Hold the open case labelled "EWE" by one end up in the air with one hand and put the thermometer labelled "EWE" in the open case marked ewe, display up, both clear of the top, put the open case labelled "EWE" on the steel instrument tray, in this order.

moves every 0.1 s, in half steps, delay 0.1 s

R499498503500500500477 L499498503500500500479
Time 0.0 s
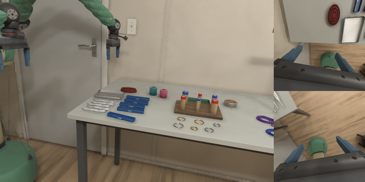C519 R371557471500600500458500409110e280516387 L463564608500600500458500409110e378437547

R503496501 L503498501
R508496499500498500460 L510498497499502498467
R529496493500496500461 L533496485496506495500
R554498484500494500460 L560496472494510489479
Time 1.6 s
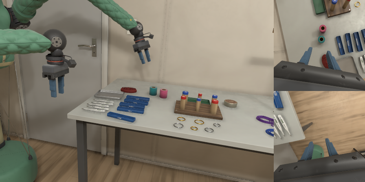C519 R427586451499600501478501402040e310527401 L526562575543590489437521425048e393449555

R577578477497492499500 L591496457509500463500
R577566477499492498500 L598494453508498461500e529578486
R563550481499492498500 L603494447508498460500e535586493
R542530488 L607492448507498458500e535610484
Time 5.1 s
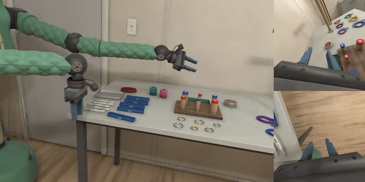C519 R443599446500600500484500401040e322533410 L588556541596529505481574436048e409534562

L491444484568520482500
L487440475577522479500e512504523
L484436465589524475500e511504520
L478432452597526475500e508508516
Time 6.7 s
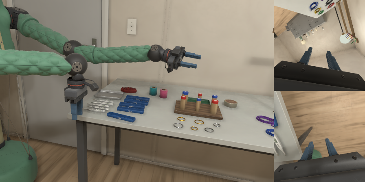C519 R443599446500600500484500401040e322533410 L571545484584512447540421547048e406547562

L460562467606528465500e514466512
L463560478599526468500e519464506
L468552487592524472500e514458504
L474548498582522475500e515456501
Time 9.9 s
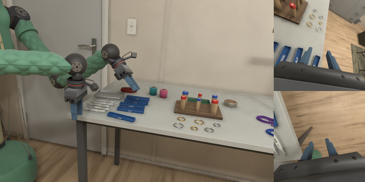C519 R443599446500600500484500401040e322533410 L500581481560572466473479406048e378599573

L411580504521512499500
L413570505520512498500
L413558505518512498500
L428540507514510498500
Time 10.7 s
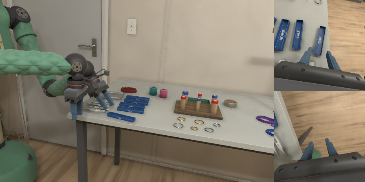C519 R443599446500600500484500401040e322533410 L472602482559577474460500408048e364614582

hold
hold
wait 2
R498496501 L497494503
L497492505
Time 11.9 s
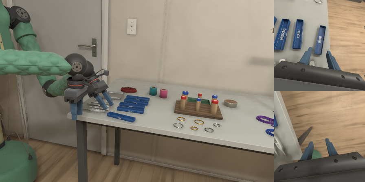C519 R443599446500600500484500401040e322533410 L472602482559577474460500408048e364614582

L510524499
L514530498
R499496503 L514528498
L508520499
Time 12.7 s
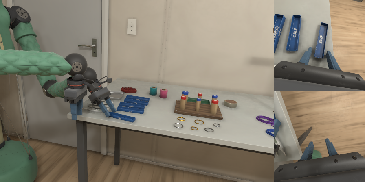C519 R443599446500600500484500401040e322533410 L476610481559577474460500408048e364614582

hold
hold
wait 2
L498492501500500500494
R499496503499500498482 L499480503
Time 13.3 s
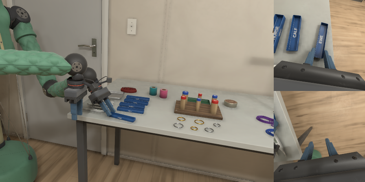C519 R443599446500600500484500401040e322533410 L476610481559577474460500408029e364614582

L497456505
L496432512
R499496511 L488416533500496500500
R503496522 L479410559500494500500
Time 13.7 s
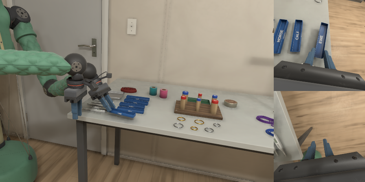C519 R443599446500600500484500401022e322533410 L475600482559577474460500408029e366612581

R509496547 L472416583500492500500
R514496569500498500500 L469432597500490500500
R520496594 L466458608500488500500
R523496608 L463476613500488500500
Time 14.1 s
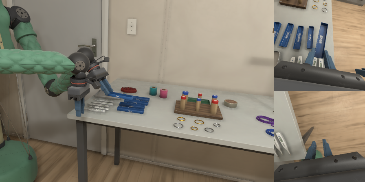C519 R446599456500600500484500401022e328534415 L470585499561576478466500406029e365616589

R525496614 L463490611501488502500
R525498616 L460496616501488502500
R524498612 L461500614502488499500
R523496615 L462500616502486499500e476530567
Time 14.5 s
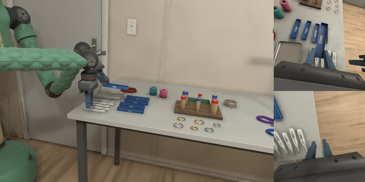C519 R451599479500600500484500401022e339535425 L463583522562577482473499404029e359623601

R524496618 L460498616500486500500e474526568
R525498616500498500500 L461500612501488502500
R524498612 L466500602501490502500
R521500603 L472500583500492500500
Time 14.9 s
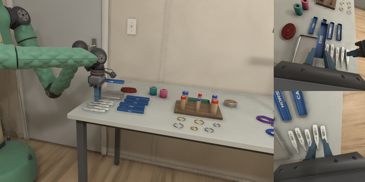C519 R457599503500600500485500401022e350536439 L455583545563577488482500402029e353629614

R515504577 L483498550500494500500
R510510549 L490498522
R503514522 L496498506
R499514504
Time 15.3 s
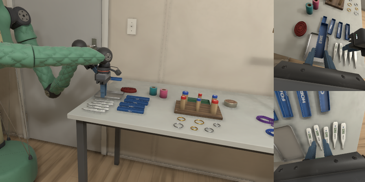C519 R461601517500600500485500401022e355537447 L453584554563577490485499401029e351630618

R497510499
R498504501 L496496499
hold
hold
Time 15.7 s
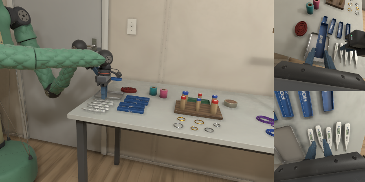C519 R461604517500600500485500401022e356538448 L453584555563577490485500401029e350630618

hold
hold
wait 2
R496498495 L496498495
hold
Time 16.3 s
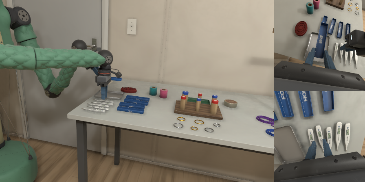C519 R461604517500600500485500401022e355538447 L453584554563577490485500401029e350630618

hold
R497496499 L497496499
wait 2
R497502499
R497508497
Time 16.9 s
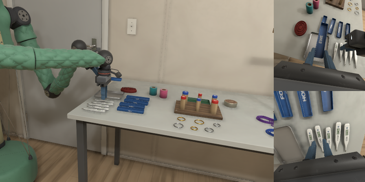C519 R461604517500600500485500401022e355539447 L452584554563577490485500401029e350630618

R495518497500502500500
R494522496
R495520497
R497512497
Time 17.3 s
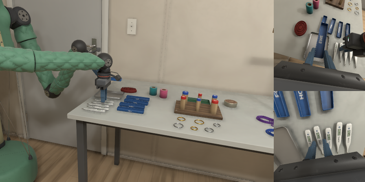C519 R460609516500600500484500401022e355541447 L452584554563577490485500401029e350630618

hold
hold
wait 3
R498496501
hold
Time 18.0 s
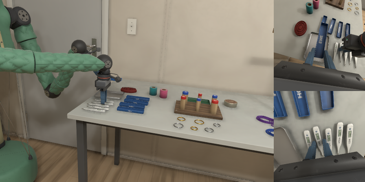C519 R460609516500600500484500401022e355541447 L452584554563577490485500401029e350630618

hold
R498496501
R498500501500502500500
R501504502
R500506500
R498504501
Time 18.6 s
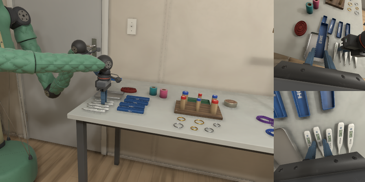C519 R461611516500600500484500401022e355542448 L452584554563577490485500401029e350630618

hold
hold
R497496499500500500490
hold
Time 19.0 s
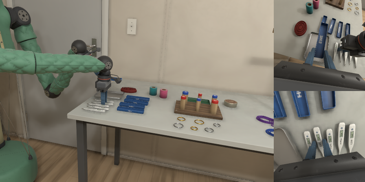C519 R461611516500600500484500401022e355542448 L452584554563577490485500401029e350630618

hold
R498498501
R498496501
R497490499
R497478499
R499448503
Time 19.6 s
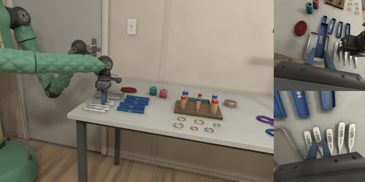C519 R461610516500600500484500401018e355541448 L452584554563577490485500401029e350630618

R501422510
R507404529501500504500
R512400551501498508500
R519402570501498510500
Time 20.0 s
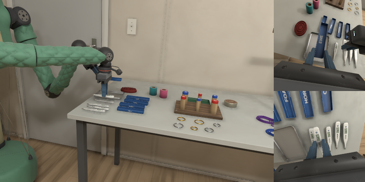C519 R462595520498600501484500401018e359532451 L452584554563577490485500401029e350630618

R524414579501500510500
R526426586502500512500
R529436594502498514500
R525460589502498512500
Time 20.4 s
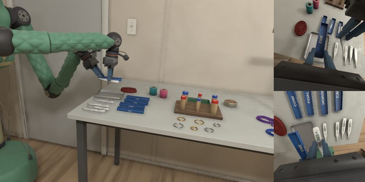C519 R468578537490599502484500401018e369524469 L452584554563577490485500401029e350630618

R521478577501500510500
R512490551500500506500
R506496525
R499498504 L497496497
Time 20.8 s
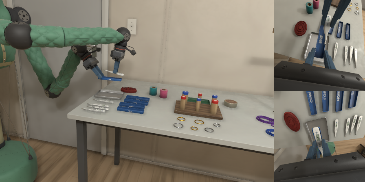C519 R473575551483599502485499401018e374521483 L452584554563577490485500401029e350630618

hold
hold
hold
R498496501
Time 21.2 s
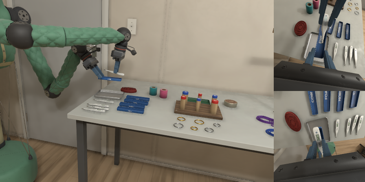C519 R473575551483599502485500401018e374521483 L452584554563577490485500401029e350630618

L497496499
R496496499 L497496499
R491496499
R483498499
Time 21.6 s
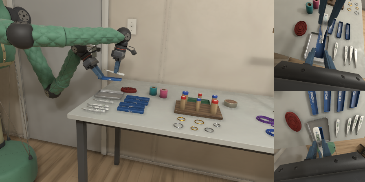C519 R473575552483599502485500401018e374521483 L452584554563577490485500401029e350630618

R477502499e497520499
R475512500
R479522501
R489524499
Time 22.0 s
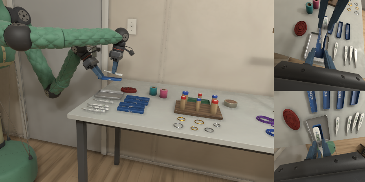C519 R468578552483599502485500401018e372525479 L452584554563577490485500401029e350630618

R496524499
R496520499
R496512499
R497502499499500498510
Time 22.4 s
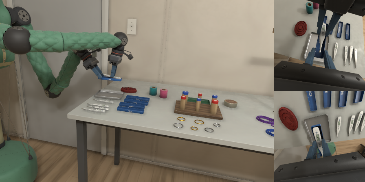C519 R468582552483599502485499401018e372527479 L452584554563577490485500401029e350630618

R497498499
hold
hold
R497492499
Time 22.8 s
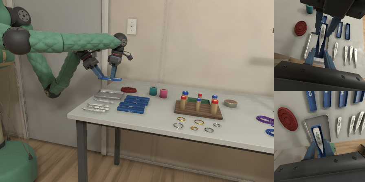C519 R468582552484599502485499401028e372527479 L452584554563577490485500401029e350630618

R499486498501500496500
R504466499499500490500
R508444498497500484500
R508432499498500480500
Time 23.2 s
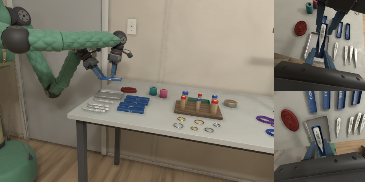C519 R469577551490599501485499401028e372524477 L452584554563577490485500401029e350630618

R510434497498500480500
R506454498498500486500
R502474499
hold
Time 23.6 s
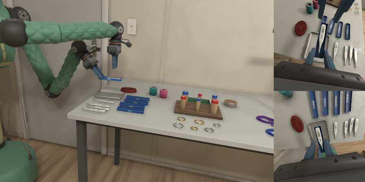C519 R471567551500600499485499401028e372518474 L452584554563577490485500401029e350630618

R497498499502500499500
hold
hold
hold
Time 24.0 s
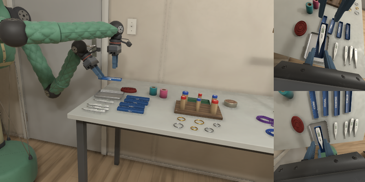C519 R471567551500600500485500401028e371518473 L452584554563577490485500401029e350630618

hold
L498500501
L498504501
L496518501
L496532501
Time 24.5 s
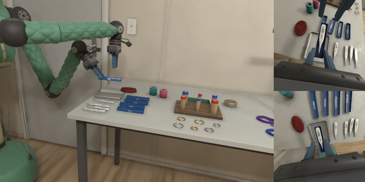C519 R471568551500600500485500401028e371518474 L453585554563577490485500401029e349631619

L496550501
L498562501
L497572499
L497568499
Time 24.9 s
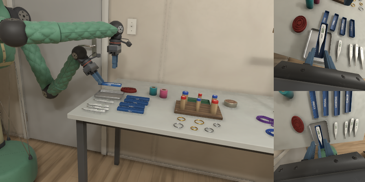C519 R471567551500600500485500401028e371518474 L452599554563577490485500401029e341634623

L497556499
L496542499
L497522499
L497512499
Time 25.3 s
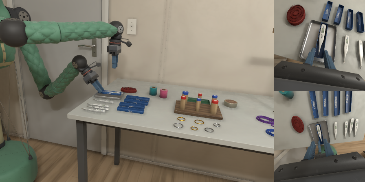C519 R471567551500600500485500401028e371518474 L452608554563577490485500401029e336636625

L498502501
hold
hold
hold
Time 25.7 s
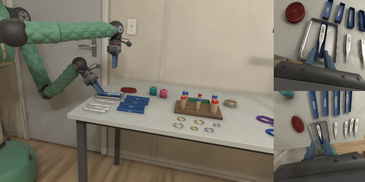C519 R471568551500600500485500401028e371518474 L452609555563577490485500401029e335636626

hold
hold
L498496501
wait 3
L497498499502500499523
hold
hold
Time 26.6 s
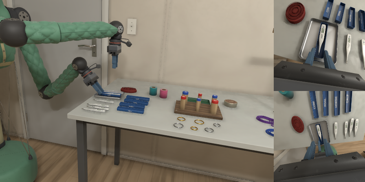C519 R471567551500600500485500401028e371518474 L452609555564577491485500401033e335636626

hold
L498496501
hold
L497490499
L497482499
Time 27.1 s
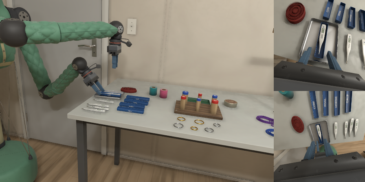C519 R471568551500600500485500401028e371518474 L452609555563577491485500401052e336636626

L496460499
L492430501e540486487
L485404501e550482479
L477396501e551480475
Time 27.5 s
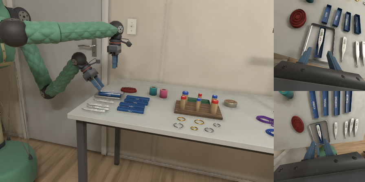C519 R471568551500600500485500401028e371518474 L451594555564577490485500401052e342634623

L475412502e540484474
L480442502e528490482
L489474499500500500500
L494490500
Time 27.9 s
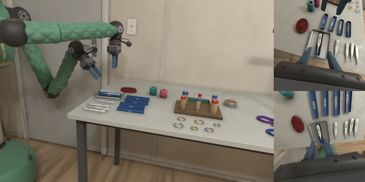C519 R471568551500600500485500401028e371519474 L447584555564577490485500401052e347632620

hold
hold
L497496499
hold
